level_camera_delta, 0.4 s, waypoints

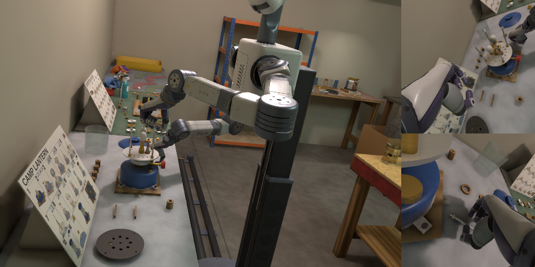R -118 703 1482, 0 100 -1, -93 0 36, 10, tips 18 29 107, 18 64 107, 6 43 75, -10 40 66, -22 39 60. L -95 404 1108, 0 100 -1, 80 0 -60, 6, tips 18 -32 106, 18 -62 108, 7 -43 74, -10 -40 66, -22 -39 60. Base. Camera 1538, 5 33 94, 99 -15 0

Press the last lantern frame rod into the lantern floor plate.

R500518500500500500500t500500500i500500500m500500499l501500500 L500500500500500500501t500501500i500500500m500500500r500500499l500500500 B500500500
